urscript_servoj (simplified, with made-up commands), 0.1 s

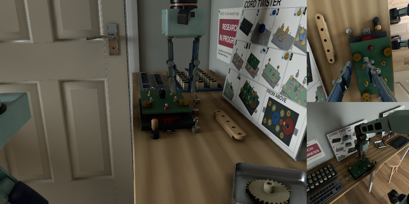R joints -19 25 -17 96 9 60 85, 524 59 92, 0 1 -100, -100 -8 0, 34. Torso joints 283. Base. Camera 401 -610 261, 7 95 -30, 100 -8 -2
servoj([-0.3347, 0.4404, -0.2887, 1.6798, 0.1528, 1.0460, 1.4823])
rq_move(191)
set_torso([0.283])
set_base([0.000, 0.000, 0.0000])

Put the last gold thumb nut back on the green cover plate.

servoj([-0.3555, 0.4451, -0.2228, 1.6518, 0.1201, 1.0631, 1.3204])
